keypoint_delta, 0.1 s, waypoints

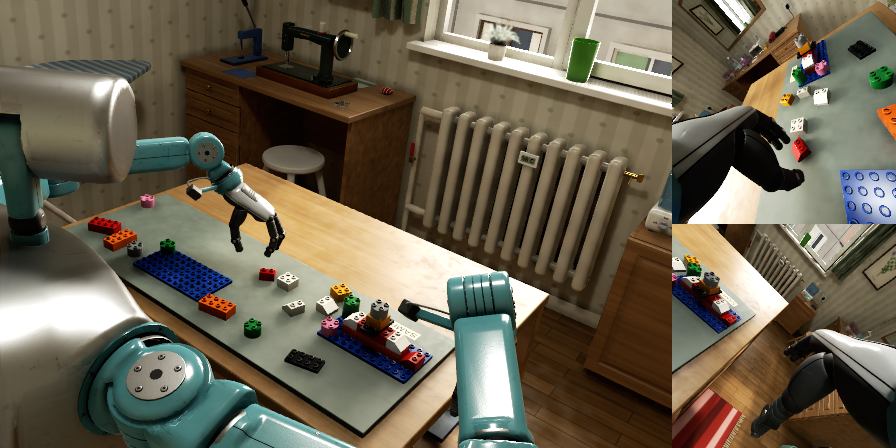R 250 588 676, 0 100 0, 61 0 79, 96, tips 15 -12 123, 21 106 124, 4 106 125. L -104 674 1140, 0 100 -1, -100 0 7, 44, tips 15 -17 124, 21 -76 125, 4 -76 125. Camera 750, 4 47 88, 100 -9 0

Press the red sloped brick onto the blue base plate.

R501501500499499500500499500 L527508492496500501505500499t500500500i500500500m500501500
